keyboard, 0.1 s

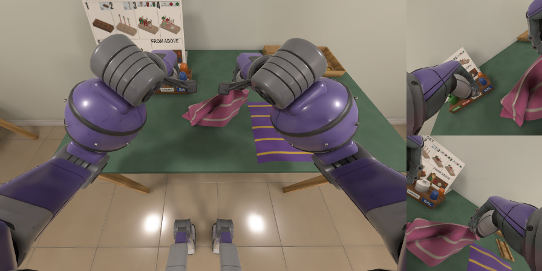R 103 277 331, 0 95 32, 1 -32 95, 0, tips 15 45 122, 23 53 125, 4 53 124, -12 49 121. L -85 271 333, 0 94 33, -1 33 -94, 0, tips 16 -45 124, 21 -55 125, 4 -50 125, -12 -51 122. Base. Head 0 60. Camera 454, 0 87 50, 100 0 0

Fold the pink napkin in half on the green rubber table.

L> d2 f3
